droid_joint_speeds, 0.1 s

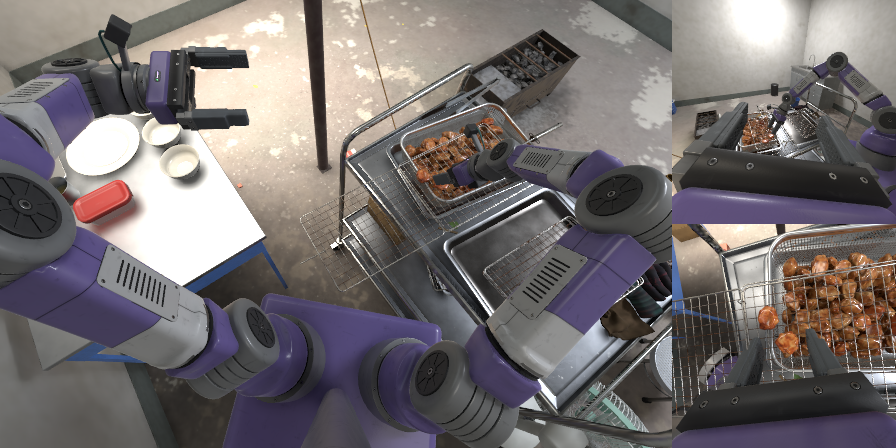R joints 20 44 9 97 -3 19 123, 559 -199 161, 35 33 -88, 67 -74 -1, 58. L joints 39 4 7 105 63 96 54, 383 224 554, 27 -96 -7, -96 -26 -12, 94. Torso joints 381. Camera 28 11 928, 39 7 -92, 18 -98 0

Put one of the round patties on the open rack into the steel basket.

[0.05, 0.29, -0.03, -0.06, 0.02, -0.23, -0.08, 0.38, 0.00, 0.00, 0.00, 0.00, 0.00, 0.01, 0.00, 0.00, 0.000]
